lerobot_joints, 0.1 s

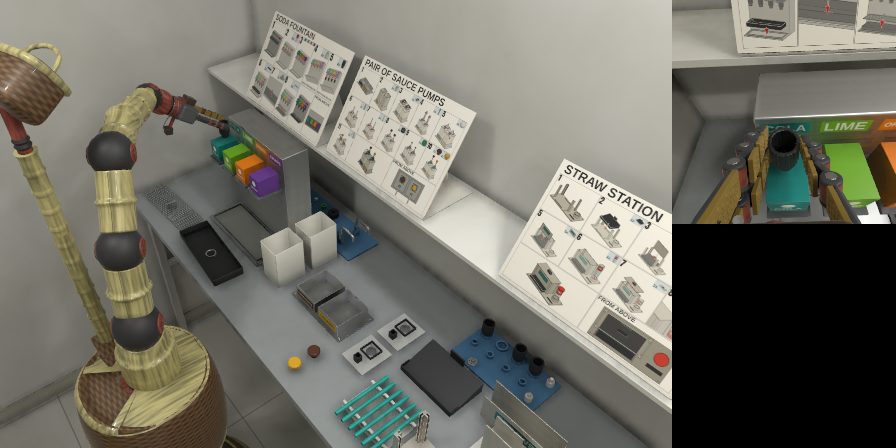R joints -56 15 10 80 -54 55 81, 588 500 394, 78 -2 -62, -2 -100 0, 34. Torso joints 155. Base. Camera -144 -1072 1398, 46 60 -65, 78 -62 -2
{"j1.pos": -56.0, "j2.pos": 15.3, "j3.pos": 9.7, "j4.pos": 80.1, "j5.pos": -53.5, "j6.pos": 54.9, "j7.pos": 81.5, "grip.pos": 26, "t1.pos": 155.1, "forward.pos": 0.0, "left.pos": 0.0, "turn_left.pos": 0.0}

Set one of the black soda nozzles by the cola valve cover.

{"j1.pos": -55.8, "j2.pos": 15.0, "j3.pos": 9.8, "j4.pos": 80.4, "j5.pos": -53.7, "j6.pos": 54.6, "j7.pos": 81.6, "grip.pos": 22, "t1.pos": 155.1, "forward.pos": 0.0, "left.pos": -0.2, "turn_left.pos": 0.0}
